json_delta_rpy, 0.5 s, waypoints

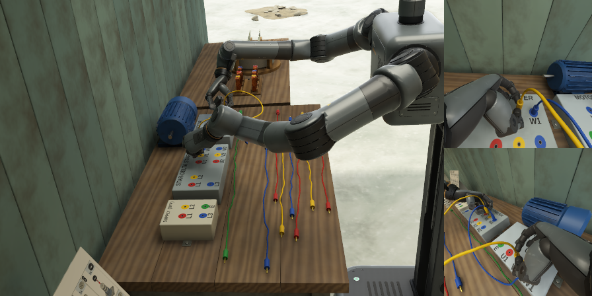R 615 -267 97, -42 51 -75, 87 46 -17, 0, tips 15 34 108, 25 56 111, 6 45 63, -14 43 56. L 670 -15 83, 4 -65 -76, -97 -21 14, 0, tips 16 -34 108, 25 -56 110, 6 -45 63, -14 -43 57. Base. Camera 358 1354 814, 15 -87 -47, -99 -12 -10

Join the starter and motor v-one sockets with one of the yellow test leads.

{"right": {"position": {"x": 2.0, "y": 0.2, "z": -8.0}, "rotation": {"roll": -0.3, "pitch": 2.1, "yaw": 0.0}, "thumb": {"thumb_x": 3.9, "thumb_y": 13.4, "thumb_z": -6.4}, "index": {"index_x": -1.0, "index_y": -13.9, "index_z": -9.0}, "middle": {"middle_x": 0.0, "middle_y": -0.4, "middle_z": -0.9}, "ring": {"ring_x": 0.0, "ring_y": 0.0, "ring_z": 0.1}}, "left": {"position": {"x": 0.0, "y": 0.0, "z": -10.0}, "rotation": {"roll": -0.2, "pitch": 0.1, "yaw": 0.0}, "thumb": {"thumb_x": 4.1, "thumb_y": -12.2, "thumb_z": -6.0}, "index": {"index_x": -1.0, "index_y": 12.5, "index_z": -8.5}, "middle": {"middle_x": 0.0, "middle_y": 0.0, "middle_z": 0.1}, "ring": {"ring_x": 0.1, "ring_y": 0.1, "ring_z": -0.9}}}
